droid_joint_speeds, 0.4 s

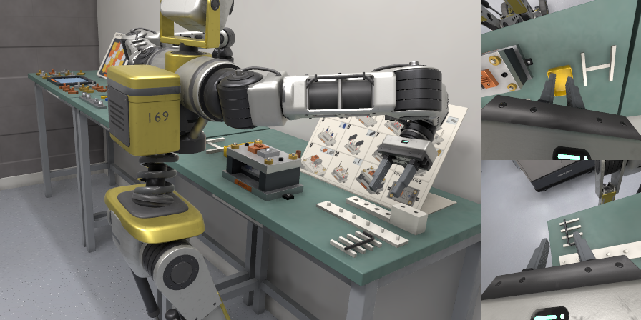R joints 104 51 -119 88 -62 115 -147, 342 -335 127, -71 -14 -70, -7 99 -12, 48. L joints 123 82 -108 133 -76 97 -150, 297 301 177, 0 -1 -100, 38 93 0, 21. Torso joints 421. Base. Camera -422 -959 488, 51 80 -32, 85 -52 4

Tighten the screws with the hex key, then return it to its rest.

done
